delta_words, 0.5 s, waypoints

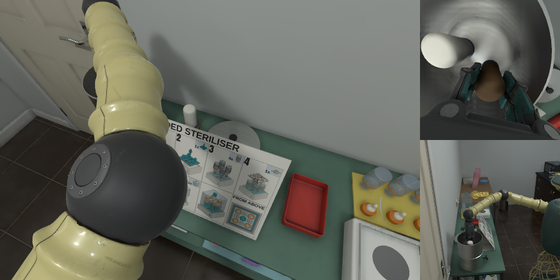R -256 474 530, 0 100 -1, 100 0 0, 47. Camera 715, 0 83 56, 100 0 0

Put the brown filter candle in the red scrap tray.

R left 2 up 8 away 1 ccw 13 close 10
